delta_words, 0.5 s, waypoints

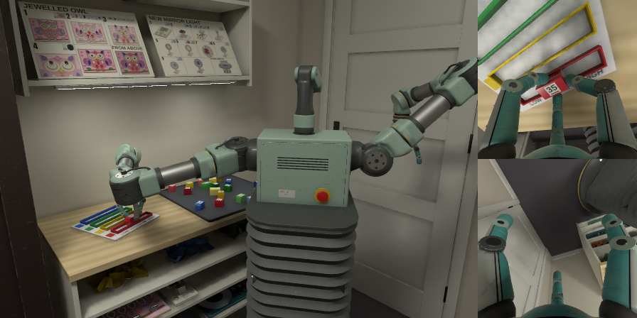R 622 346 1301, 0 100 0, -98 0 19, 142, tips 0 -82 147, 71 41 147, -71 41 147. L -418 543 1237, 0 100 0, 48 0 88, 33, tips 0 24 146, 22 -12 146, -22 -12 146. Base. Camera 584, 0 25 97, 100 1 0

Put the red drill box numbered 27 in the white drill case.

R right 0 tipaway 0 L right 61 up 37 away 35 ccw 20 open 12t500507501i504497500m496497500
